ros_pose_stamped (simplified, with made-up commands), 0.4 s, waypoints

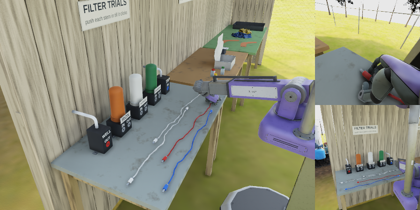R 574 -190 -1, 23 -43 -87, -89 -46 0, 15, tips 17 24 104, 17 71 106, 6 36 87, -9 31 78, -19 32 70. Base. Camera -72 1285 837, 54 -69 -48, -79 -62 -1
pose: {position: {x: 0.5743, y: -0.1903, z: -0.0014}, orientation: {x: 0.828, y: -0.501, z: 0.217, w: 0.131}}
gripper: {position: 0.0148}
thumb: {thumb_x: 0.0168, thumb_y: 0.0239, thumb_z: 0.1039}
index: {index_x: 0.0170, index_y: 0.0715, index_z: 0.1056}
middle: {middle_x: 0.0064, middle_y: 0.0360, middle_z: 0.0867}
ring: {ring_x: -0.0088, ring_y: 0.0313, ring_z: 0.0784}
little: {little_x: -0.0185, little_y: 0.0324, little_z: 0.0703}
base: {forward: 0.0000, left: 0.0000, turn_left: 0.000}

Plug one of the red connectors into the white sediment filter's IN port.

pose: {position: {x: 0.5745, y: -0.1907, z: -0.0043}, orientation: {x: 0.828, y: -0.501, z: 0.217, w: 0.131}}
gripper: {position: 0.0005}
thumb: {thumb_x: 0.0214, thumb_y: 0.0563, thumb_z: 0.0887}
index: {index_x: 0.0241, index_y: 0.0417, index_z: 0.0859}
middle: {middle_x: 0.0064, middle_y: 0.0334, middle_z: 0.0812}
ring: {ring_x: -0.0088, ring_y: 0.0299, ring_z: 0.0731}
little: {little_x: -0.0161, little_y: 0.0314, little_z: 0.0649}
base: {forward: 0.0000, left: -0.0001, turn_left: 0.000}
